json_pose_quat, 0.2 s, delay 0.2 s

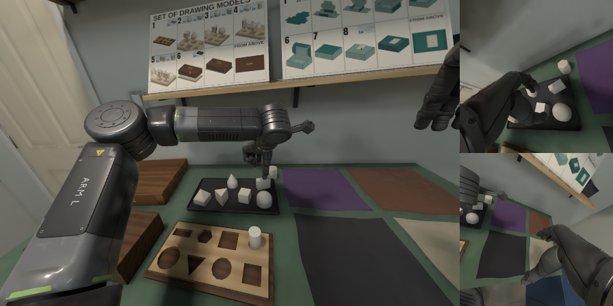R 434 -54 350, 0 0 -100, 100 0 0, 96, tips 15 -12 123, 21 106 124, 4 106 125, -13 107 122, -28 104 102. L 576 240 146, 5 5 -100, -71 -71 -7, 55, tips 15 -12 125, 24 -82 125, 7 -82 126, -10 -40 66, -21 -39 60. Base. Head 34 17. Camera 162 53 430, 72 54 -43, 56 -82 -10
{"right": {"position": [0.434, -0.054, 0.350], "rotation": [0.000, 0.707, 0.707, 0.000], "gripper": 0.096, "thumb": [0.015, -0.012, 0.123], "index": [0.021, 0.106, 0.124], "middle": [0.004, 0.106, 0.125], "ring": [-0.013, 0.107, 0.122], "little": [-0.028, 0.104, 0.102]}, "left": {"position": [0.576, 0.240, 0.146], "rotation": [0.034, -0.923, 0.382, -0.012], "gripper": 0.055, "thumb": [0.015, -0.012, 0.125], "index": [0.024, -0.082, 0.125], "middle": [0.007, -0.082, 0.126], "ring": [-0.010, -0.040, 0.066], "little": [-0.021, -0.039, 0.060]}, "base": [0.000, 0.000, 0.000], "head": [0.602, 0.300]}

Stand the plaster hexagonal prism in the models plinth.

{"left": {"position": [0.638, 0.241, 0.126], "rotation": [0.021, -0.936, 0.351, -0.010], "gripper": 0.056, "thumb": [0.015, -0.011, 0.125]}}
